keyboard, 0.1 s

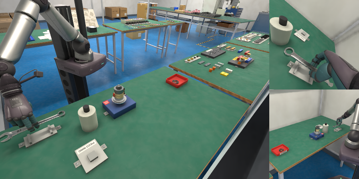R -393 460 375, 0 100 0, 62 0 -78, 15, tips 16 31 124, 24 61 125, 6 61 125, -10 43 56, -22 42 51. Base. Camera 542, 2 58 82, 100 -4 0

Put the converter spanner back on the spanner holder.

> f6 x15
